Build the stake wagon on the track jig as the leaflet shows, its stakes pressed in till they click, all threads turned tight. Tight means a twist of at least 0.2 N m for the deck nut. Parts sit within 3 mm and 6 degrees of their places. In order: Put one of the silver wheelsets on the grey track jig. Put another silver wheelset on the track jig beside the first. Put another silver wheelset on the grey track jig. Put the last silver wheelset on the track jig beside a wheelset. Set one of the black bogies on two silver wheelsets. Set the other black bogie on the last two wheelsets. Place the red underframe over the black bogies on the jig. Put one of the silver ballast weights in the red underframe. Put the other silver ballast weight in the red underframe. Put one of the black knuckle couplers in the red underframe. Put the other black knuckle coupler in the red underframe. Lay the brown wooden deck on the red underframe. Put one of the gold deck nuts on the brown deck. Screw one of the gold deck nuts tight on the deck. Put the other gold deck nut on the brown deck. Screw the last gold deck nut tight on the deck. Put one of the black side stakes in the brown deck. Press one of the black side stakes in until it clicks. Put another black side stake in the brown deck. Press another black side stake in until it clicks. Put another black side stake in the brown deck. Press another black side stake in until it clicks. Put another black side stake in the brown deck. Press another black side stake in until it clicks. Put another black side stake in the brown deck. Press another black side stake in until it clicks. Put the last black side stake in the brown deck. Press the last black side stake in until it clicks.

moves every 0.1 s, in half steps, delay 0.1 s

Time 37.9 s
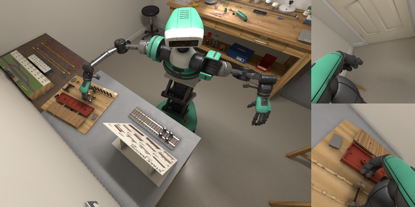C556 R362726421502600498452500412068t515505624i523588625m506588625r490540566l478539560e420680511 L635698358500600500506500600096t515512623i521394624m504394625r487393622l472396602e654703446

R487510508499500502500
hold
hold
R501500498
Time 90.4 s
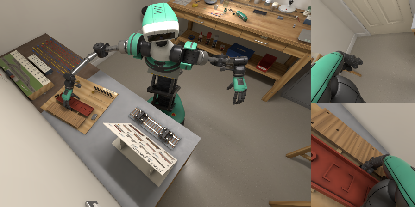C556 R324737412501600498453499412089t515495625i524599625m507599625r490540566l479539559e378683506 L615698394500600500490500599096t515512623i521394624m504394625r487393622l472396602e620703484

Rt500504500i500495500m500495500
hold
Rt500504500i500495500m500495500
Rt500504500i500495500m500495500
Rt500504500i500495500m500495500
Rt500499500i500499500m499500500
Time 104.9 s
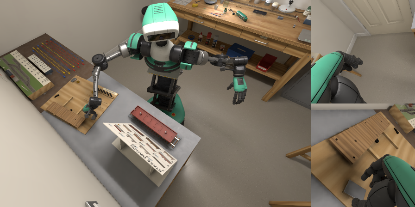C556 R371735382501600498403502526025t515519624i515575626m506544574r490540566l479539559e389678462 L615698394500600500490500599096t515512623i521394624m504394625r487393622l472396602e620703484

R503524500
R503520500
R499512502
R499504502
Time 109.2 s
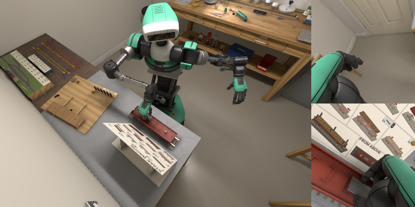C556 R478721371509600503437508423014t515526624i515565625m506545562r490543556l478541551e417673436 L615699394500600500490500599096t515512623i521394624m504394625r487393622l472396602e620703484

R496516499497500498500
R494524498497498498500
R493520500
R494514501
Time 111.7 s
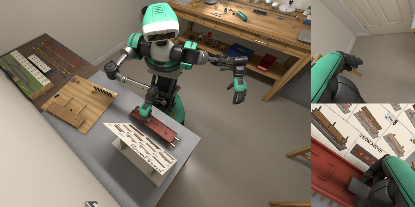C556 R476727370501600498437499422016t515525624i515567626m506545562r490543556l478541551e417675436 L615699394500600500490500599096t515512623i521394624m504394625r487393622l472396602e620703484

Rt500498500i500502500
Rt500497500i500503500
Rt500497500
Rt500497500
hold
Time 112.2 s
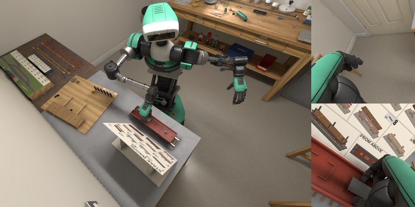C556 R476727370501600498437499422021t515521624i515570626m506545562r490543556l478541551e417675436 L615699394500600500490500599096t515512623i521394624m504394625r487393622l472396602e620703484

hold
R500494500
R502490501
R502480501t501500500i500501500m500500501r500499501l500500501
R500474500t500502500m500499505r500498504
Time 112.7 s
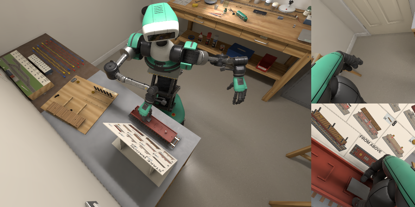C556 R476726370501600498437499422023t515520624i515570626m506545562r490543556l478541551e417675436 L615699394500600500490500599096t515512623i521394624m504394625r487393622l472396602e620703484

R500474500m500499506r500499503l501498505
R500480500m500500506r500499506l500499503e500484500
R500488500m500500506l501498504
Rm500500502r500500504l501498503
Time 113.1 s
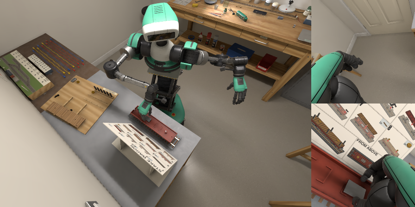C556 R476722370501600498437499422021t515522624i515571626m506544568r490541560l478540555e417673436 L615699394500600500490500599096t515512623i521394624m504394625r487393622l472396602e620703484

Rm500500502r500500502l501499503
Rm500500502r500500502
hold
R495494504500502500500t500497500i500503499m500500502r500499501l500501501
R485486511500506500500r500499501
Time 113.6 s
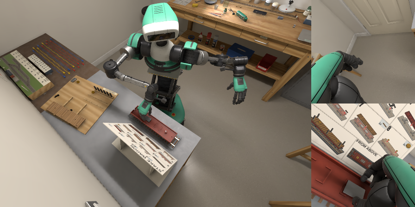C556 R476722370501600498437499422021t515522624i515571626m507544573r490541565l479539559e417672436 L615698394500600500490500599096t515512623i521394624m504394625r487393622l472396602e620703484

R466482525500514500500i500502500
R442486540502522501500
R418492550503530500500
R399496554503536500500e435486547
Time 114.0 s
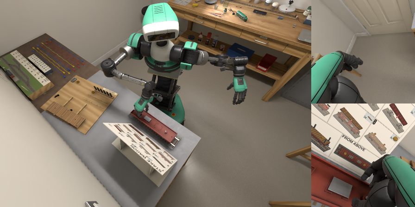C556 R468719376501600498429499429025t515519624i515574625m507544574r490540566l479539559e413671438 L615699394500600500490500599096t515512623i521394624m504394625r487393622l472396602e620703484

R385498549503542500500e435472555
R378500539502544501500e440458558
R373500524502544501500e449468555
R371502510503544500500e459484547
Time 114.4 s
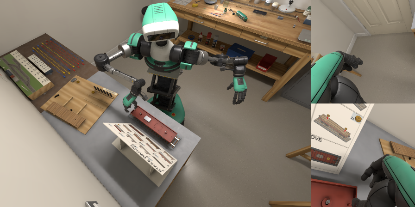C556 R445719385501600498413500452025t515519624i515574625m507544574r490540566l479539559e400667448 L615699394500600500490500599096t515512623i521394624m504394625r487393622l472396602e620703484

R371502495503544500500
R371506485502544501500
R375512473502542501500
R379518464500540500500
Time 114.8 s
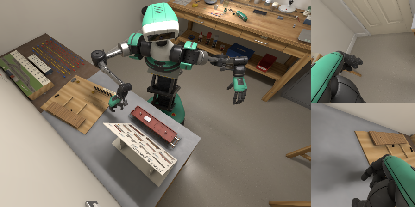C556 R420719383501600499402501480025t515519624i515574625m507544574r490540566l479539559e393666457 L615698394500600500490500599096t515512623i521394624m504394625r487393622l472396602e620703484

R386526454500536500500e508510489
R390532447500534500500
R405538448500530503500
R427546458500522503500
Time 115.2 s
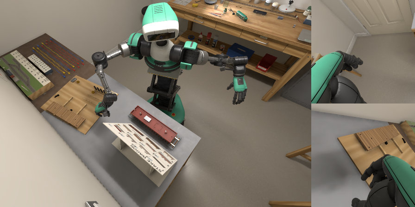C556 R397725374502600500400502505025t515519624i515574625m507544574r490540566l479539559e394668455 L615698394500600500490500599096t515512623i521394624m504394625r487393622l472396602e620703484

R455542471499514502500
R477528484
R493514493
R501506498
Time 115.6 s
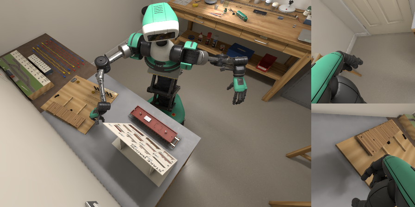C556 R388731369501600500401501514025t515519624i515574625m507544574r490540566l479539559e398673450 L615699394500600500490500599096t515512623i521394624m504394625r487393622l472396602e620703484

hold
hold
hold
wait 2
B499496498
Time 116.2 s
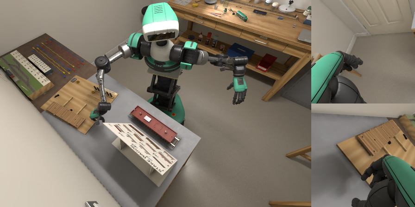C556 R388732369501600499401501514025t515519624i515574625m507544574r490540566l479539559e399673450 L615699394500600500490500599096t515512623i521394624m504394625r487393622l472396602e620703484

B496490493
B493482488
B490474483
B487467479
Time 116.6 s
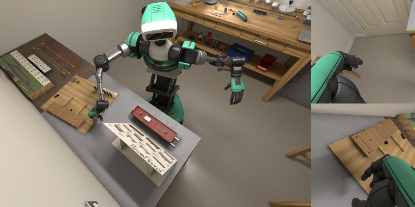C556 R382732374501600499401501516025t515519624i515574625m507544574r490540566l479539559e395673454 L610699395500600500492500600096t515512623i521394624m504394625r487393622l472396602e617703485

B485461474
B483456470
B481451467
B478448465
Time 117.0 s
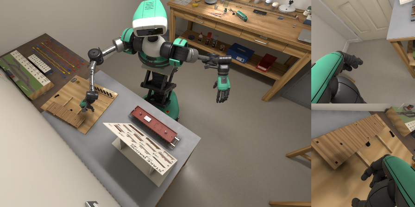C556 R360732395501600499403501523025t515519624i515574625m507544574r490540566l479539559e380673472 L589699399500600500499500600096t515512623i521394624m504394625r487393622l472396602e604703488

B478445464
B477444463
B478444463
B478445463
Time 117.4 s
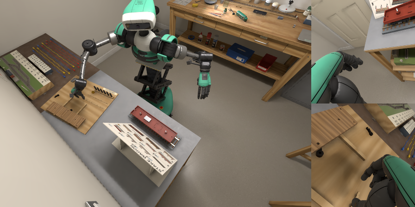C556 R337732422501600499405501532025t515519624i515574625m507544574r490540566l479539559e361673500 L564698406500600500508500600096t515512623i521394624m504394625r487393622l472396602e586703494

B479447465
B480451467
B482455471
B484460474
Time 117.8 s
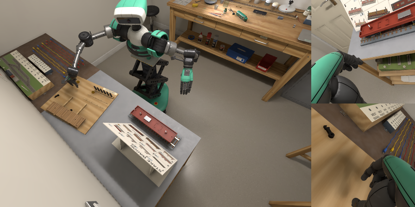C556 R311732459501600499409501542025t515519624i515574625m507544574r490540566l479539559e346673530 L535698418500600499519500598096t515512623i521394624m504394625r487393622l472396602e568703501

B487467478
B490474482
B493481488
B496489493
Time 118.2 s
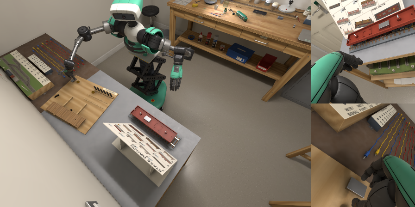C556 R299732479501600499412501547025t515519624i515574625m507544574r490540566l479539559e337673550 L521698425500600499524500597096t515512623i521394624m504394625r487393622l472396602e557703507

hold
hold
hold
hold
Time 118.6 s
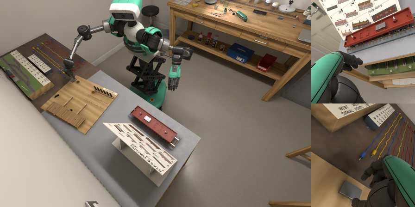C556 R298732481500600499412501548025t515519624i515574625m507544574r490540566l479539559e335673554 L519699426500600500525500597096t515512623i521394624m504394625r487393622l472396602e555703509

hold
hold
hold
hold
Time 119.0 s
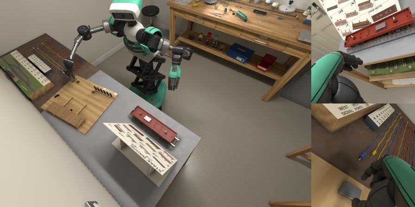C556 R298732482501600499412501548025t515519624i515574625m507544574r490540566l479539559e335673554 L519698426500600500525500597096t515512623i521394624m504394625r487393622l472396602e555703509

R501508498
R501518496
R501532496
R499536494
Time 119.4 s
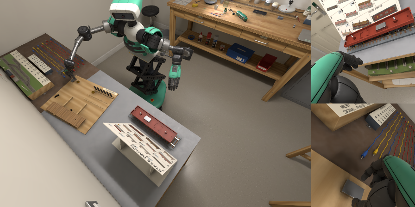C556 R298734481501600499412501548025t515519624i515574625m507544574r490540566l479539559e336674553 L519698426500600500525500597096t515512623i521394624m504394625r487393622l472396602e555703509

R501530496
R501516498
R500506500
hold
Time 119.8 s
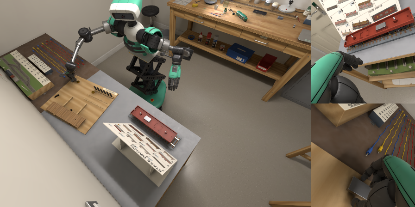C556 R298740480500600499412501548025t515519624i515574625m507544574r490540566l479539559e336677552 L519699426500600500525500597096t515512623i521394624m504394625r487393622l472396602e555703509

hold
Ri500501500
hold
Rt500505500i500496500
hold
Ri500496500
Rt500503500i500495500
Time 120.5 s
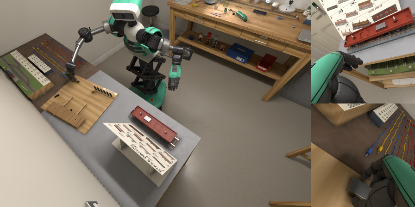C556 R298740480500600499412501548021t515523624i515573625m507544574r490540566l479539559e336677552 L519699426500600500525500597096t515512623i521394624m504394625r487393622l472396602e555703509

Rt500503500i500495500
Rt500503500i500494500
Rt500498500i500494500
Ri500493499
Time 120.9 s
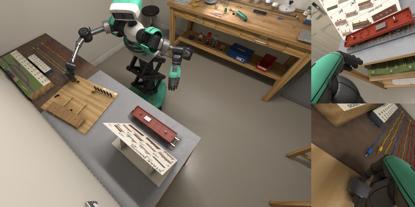C556 R298740480500600499412501548016t515526624i515570626m507544574r490540566l479539559e336677552 L519699426500600500525500597096t515512623i521394624m504394625r487393622l472396602e555703509

Rt500499500i500497499
Rt501508499i502491498m500500499r500500499
R503502500t501517497i502485496m500500497r500500497l500500497
Rt501521494i503479493l501500497
